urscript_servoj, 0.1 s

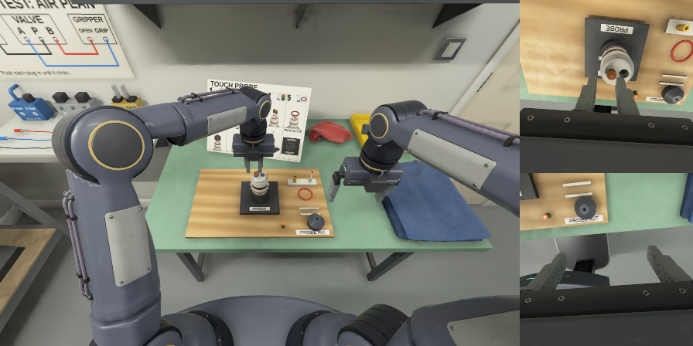R joints -25 2 -16 108 -20 74 14, 362 -240 233, 0 0 -100, 0 -100 0, 110. L joints -24 42 8 76 -24 74 39, 503 16 183, 0 0 -100, 1 -100 0, 25. Torso joints 522. Base. Head 0 49. Camera 51 -2 683, 66 0 -76, 0 -100 0
servoj([-0.4301, 0.0296, -0.2874, 1.8857, -0.3525, 1.2975, 0.2518]) # right
rq_move(0) # right
servoj([-0.4110, 0.7253, 0.1357, 1.3296, -0.4124, 1.2970, 0.6800]) # left
rq_move(197) # left
set_torso([0.522])
set_base([0.000, 0.000, 0.0000])
set_head([-0.0013, 0.8544])

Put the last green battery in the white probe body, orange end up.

servoj([-0.4572, 0.1232, -0.2571, 1.9424, -0.3374, 1.1762, 0.3486]) # right
rq_move(90) # right
servoj([-0.3687, 0.5914, 0.1341, 1.4589, -0.4028, 1.2907, 0.6439]) # left
set_base([0.000, 0.000, 0.0003])
set_head([0.0009, 0.8549])
